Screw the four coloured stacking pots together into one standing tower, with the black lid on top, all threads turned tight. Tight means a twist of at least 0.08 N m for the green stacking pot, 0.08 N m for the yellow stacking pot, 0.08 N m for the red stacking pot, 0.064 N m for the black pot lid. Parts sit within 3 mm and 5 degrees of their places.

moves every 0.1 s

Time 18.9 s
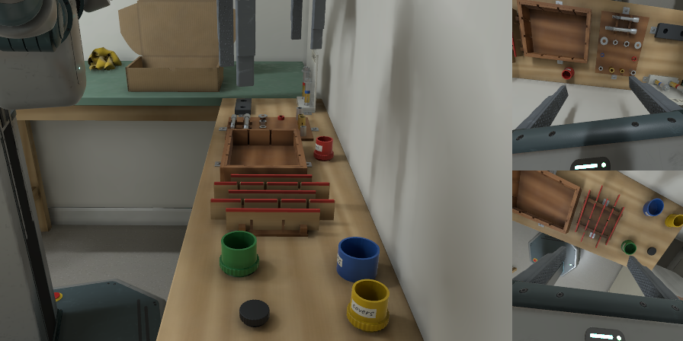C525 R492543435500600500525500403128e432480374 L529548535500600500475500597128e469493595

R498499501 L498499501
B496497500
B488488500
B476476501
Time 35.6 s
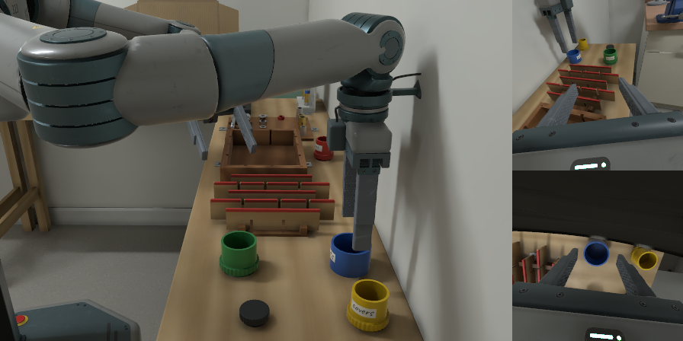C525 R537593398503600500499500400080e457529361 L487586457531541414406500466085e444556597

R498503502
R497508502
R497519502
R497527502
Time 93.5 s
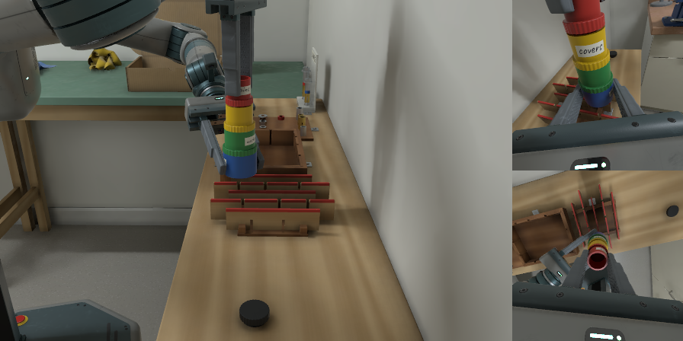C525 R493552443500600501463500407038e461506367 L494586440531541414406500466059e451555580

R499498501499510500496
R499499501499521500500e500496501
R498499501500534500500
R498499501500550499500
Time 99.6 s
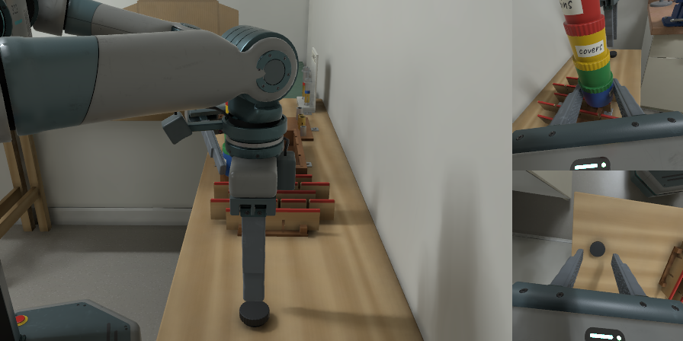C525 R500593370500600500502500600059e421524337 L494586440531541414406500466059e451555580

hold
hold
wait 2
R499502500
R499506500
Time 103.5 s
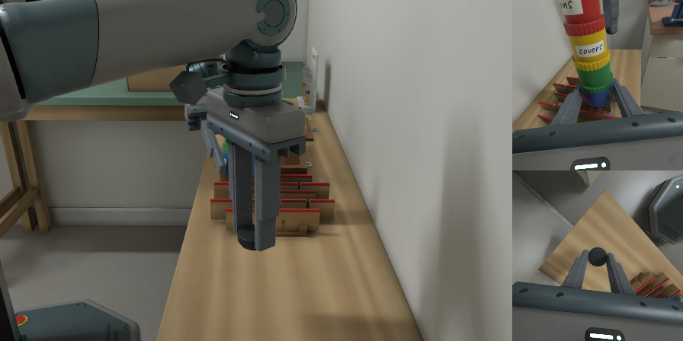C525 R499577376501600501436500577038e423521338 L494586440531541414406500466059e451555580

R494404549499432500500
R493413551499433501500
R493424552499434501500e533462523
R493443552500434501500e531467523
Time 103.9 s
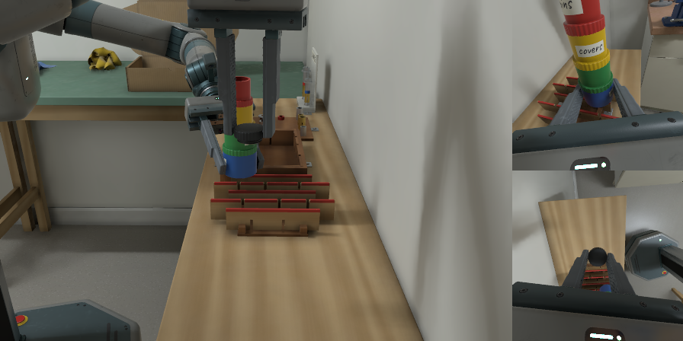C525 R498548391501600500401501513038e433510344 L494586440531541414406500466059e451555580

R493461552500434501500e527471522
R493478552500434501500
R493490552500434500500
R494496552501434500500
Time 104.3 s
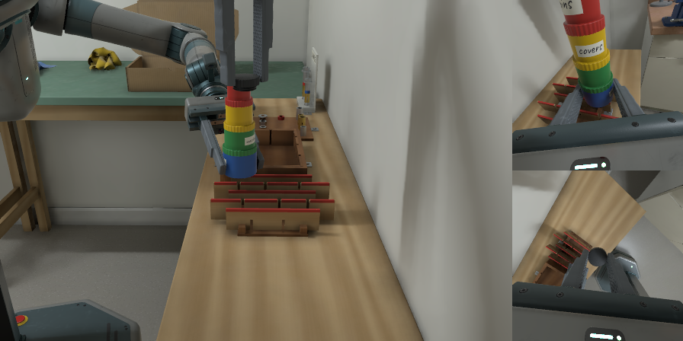C525 R496539407500600499417500444038e441502351 L494586440531541414406500466059e451555580

R494498552501434500500e524489521
R494499552501434501500e526490523
R493499552500434500500e526489525
R493499552500435500500e527491526
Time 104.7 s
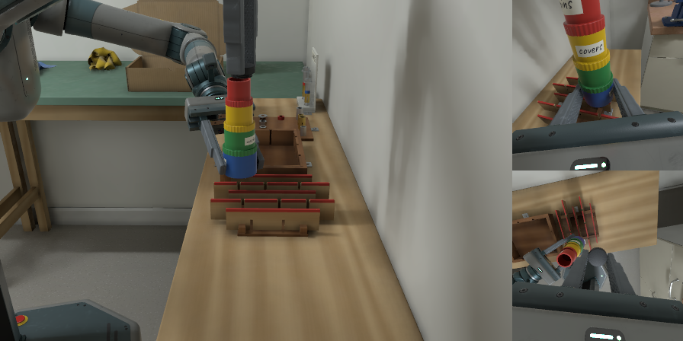C525 R494539424500600500476500403038e449498358 L494586440531541414406500466059e451555580

R494499550500435500500e527491528
R494499546501437500500
R495499539501440500500
R495499528501453500500
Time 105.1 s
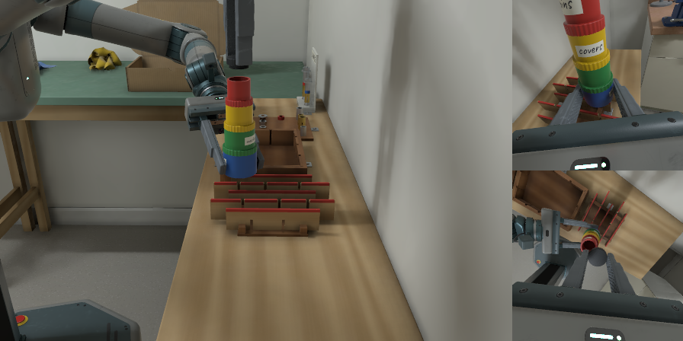C525 R493539439500600500544500410038e457496366 L494586440531541414406500466059e451555580

R497499517500468500500
R497499509500483500500
R498499504500492500500
hold
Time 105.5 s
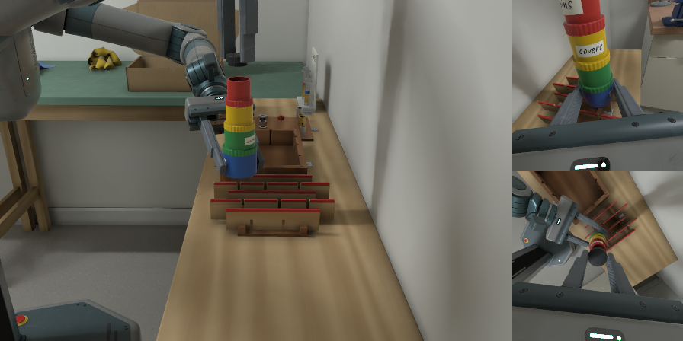C525 R492539443500600500568500426038e459496369 L494586440531541414406500466059e451555580

hold
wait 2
R499500501
R499502501
R499507501
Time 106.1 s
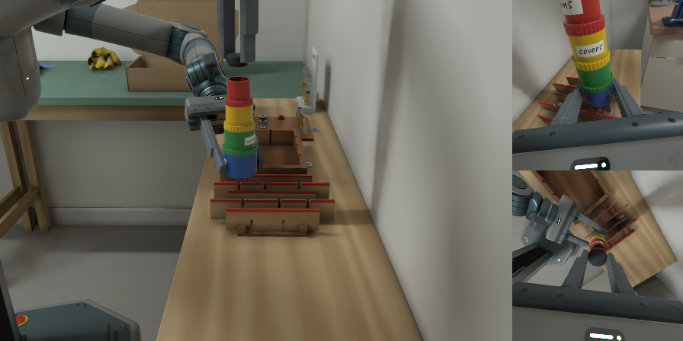C525 R492539443500600500568500427038e460496369 L494586440531541414406500466059e451555580

R499511501
R499515501
R499516501e500506498
R499512501
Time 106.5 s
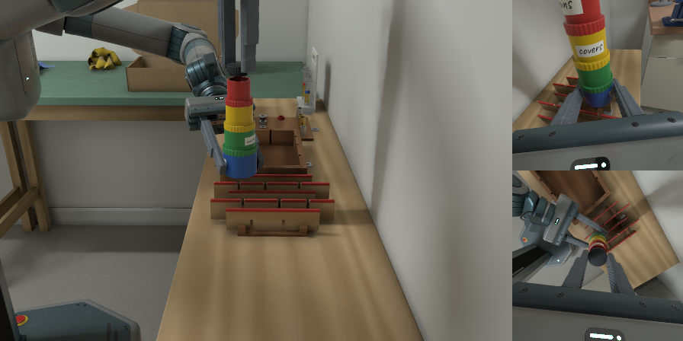C525 R493544443499600500568500427038e460498368 L494586440531541414406500466059e451555580

R499508501500502500500
R499503501500511500500
R498501501500524500500
R498501501500543500500
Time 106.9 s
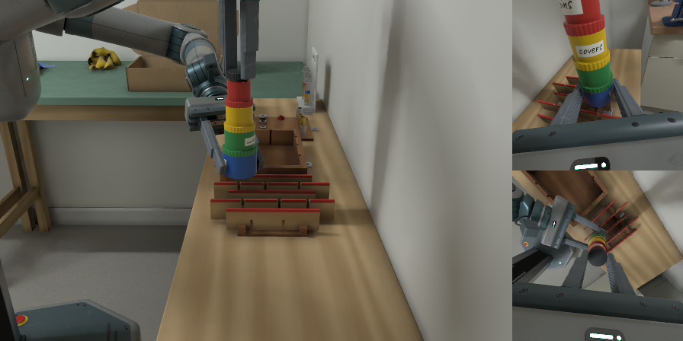C525 R493545443500600500561500421038e459499368 L494586440531541414406500466059e451555580

R498501501500558500500e498494500
R498501501500569500500
R498501501500574500500
R498501501500576500500e496492499
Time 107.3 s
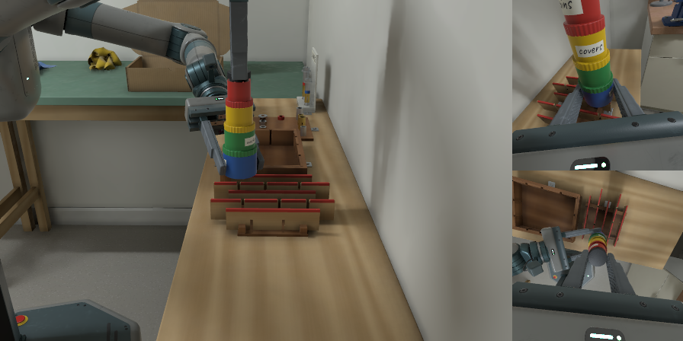C525 R493545443500600500498500400038e459496368 L494586440531541414406500466059e451555580

R499501501500576500500
R499501501500576500500
R498501501500576500500e497492500
R498501501500577500500
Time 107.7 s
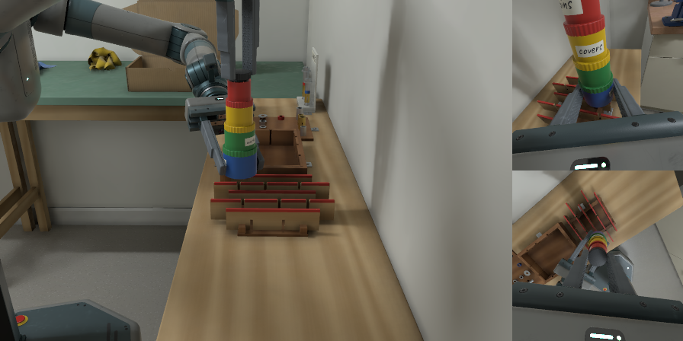C525 R493546443500600500425500434038e457494368 L494586440531541414406499466059e451555580

R498501501500577500500e496490500
R498501501500577500500
R498501501500576500500
R498501501500576500500e496491500
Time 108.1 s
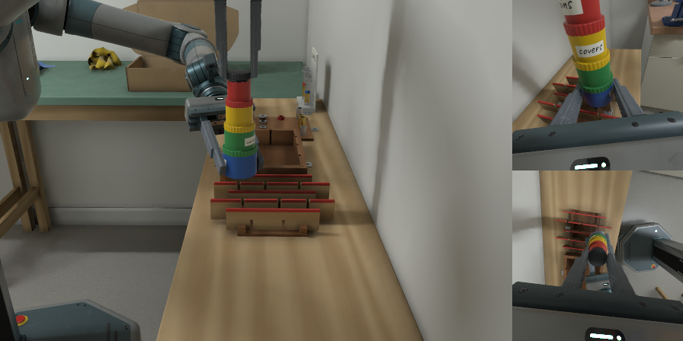C525 R493546443500600500401500512038e456490368 L494586440531541414406500466059e451555580

R498501501500576500500
R498501501500577500500
R498501501500577500500e496489502
R498501501500577500500
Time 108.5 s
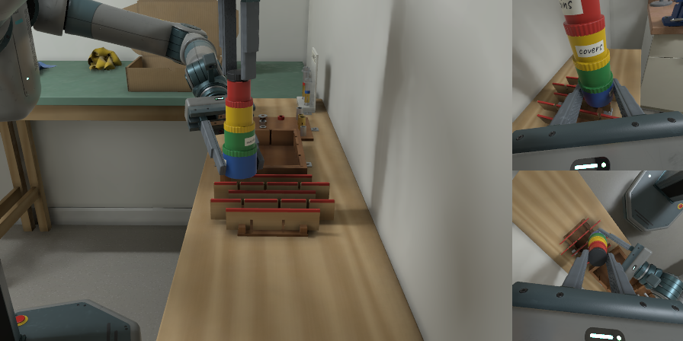C525 R493546443500600500442500581038e454487368 L494586440531541414406500466059e451555580

R498501501500577500500
R498501501500577500500e496489502
R498501501500576500500
R498501501500576500500
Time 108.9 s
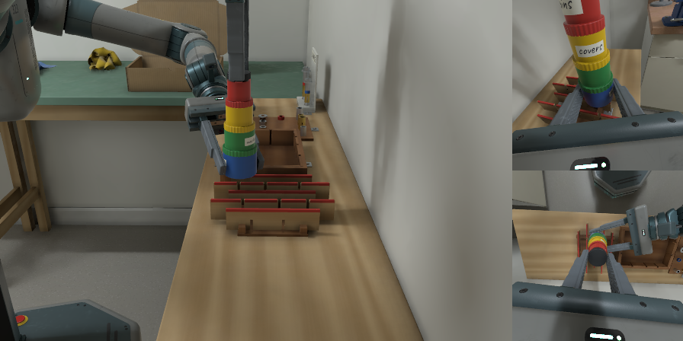C525 R493546443500600500521500598038e453483368 L494586440531541414406500466059e451555580

R498501501500576500500e496488504
R498501501500577500500
R498501501500575500500
R498501501500565500500e496488504
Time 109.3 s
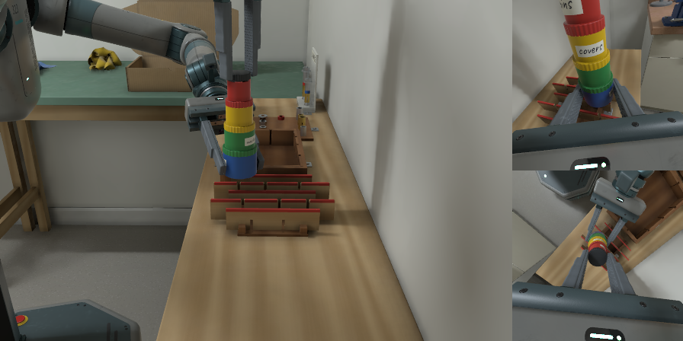C525 R493546443500600500586500550038e451479369 L494586440531541414406500466059e451555580

R498501501500551500500
R498501501500532500500
R498501501500517500500
hold
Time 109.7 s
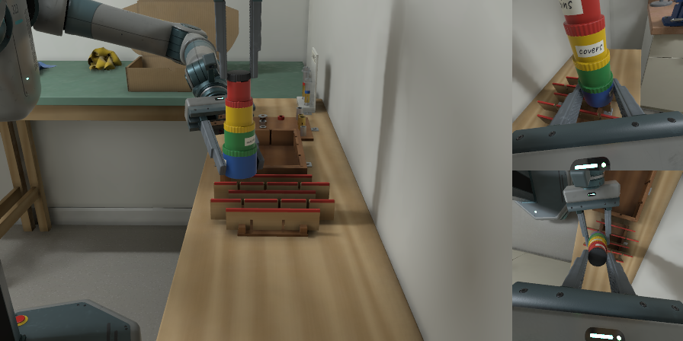C525 R493546443500600500600500508038e450476370 L494586440531541414406500466059e451555580

hold
hold
hold
R498501501500499500512
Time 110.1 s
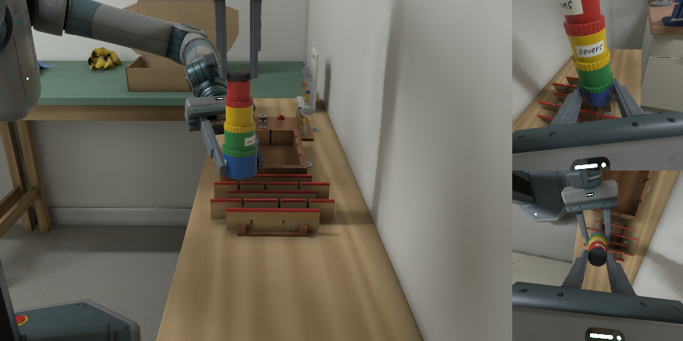C525 R493546443500600500600500506038e450476370 L494586440531541414406500466059e451555580

R498501501500494500500
R499500501500482500500
R499498501500468500500
R499498501500451500500e506510499
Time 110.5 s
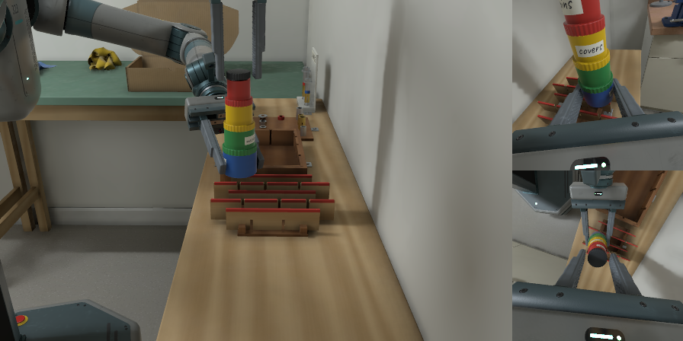C525 R493546443500600500596500527050e450478369 L494585439531541414406500466059e451555580

R499497501500438500500
R499498500500430500500
R499498500500426500500e506513498
R498498500500425500500
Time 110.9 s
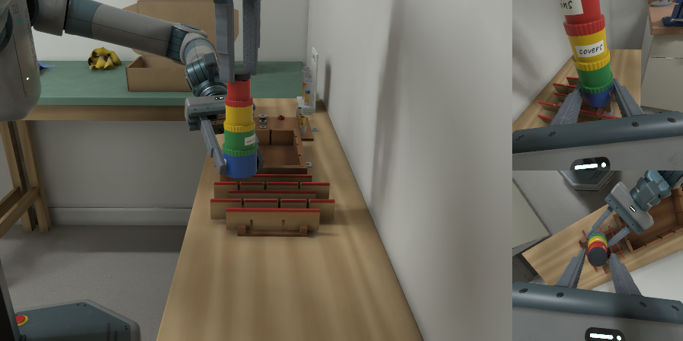C525 R493546443500600500551500586050e452482369 L494586440531541414406500466059e451555580

R498498501500424500500
R498498501500424500500e506512499
R499499501500424500500
R499499501500424500500
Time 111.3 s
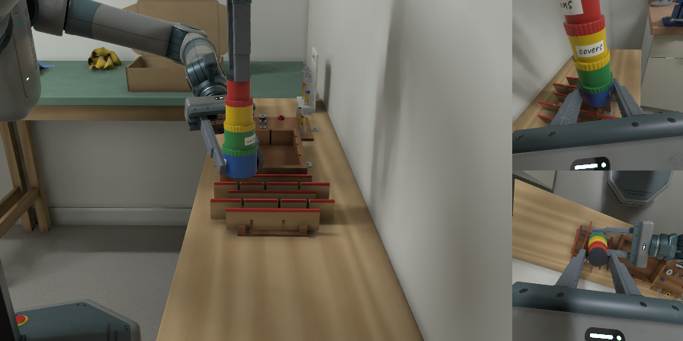C525 R493546443500600500470500596050e454485368 L494586440531541414406500466059e451555580

R499499501500425500500e506512499
R498499501500425500500
R498499501500424500500e505510500
R498499501500424500500
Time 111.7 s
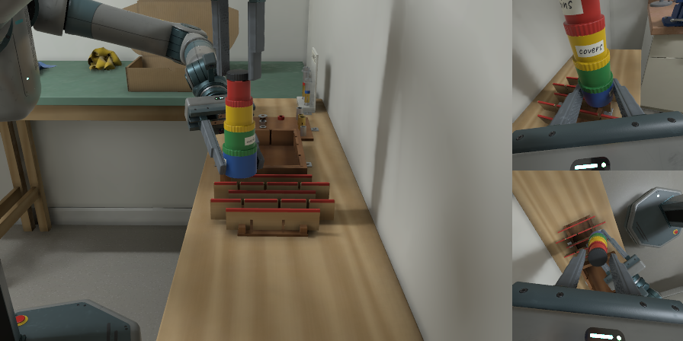C525 R493546443500600500409500542050e455489368 L494586440531541414406500466059e451555580

R499499500500424500500
R499499501500424500500e505510500
R499499500500424500500
R498499501500424500500
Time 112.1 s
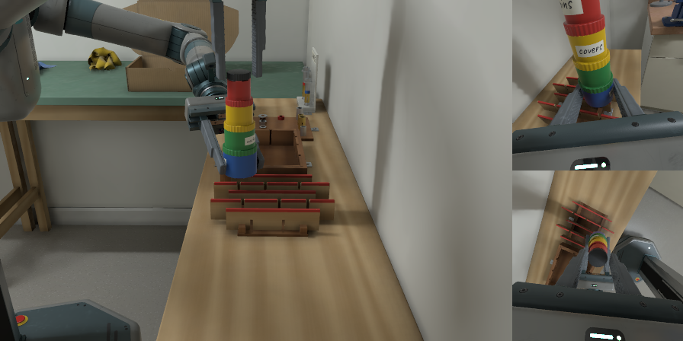C525 R493546443500600500408500461050e456492367 L494586440531541414406500466059e451555580

R498499501500426500500e505510501
R498499501500433500500
R499499501500445500485
R499498501500466500500
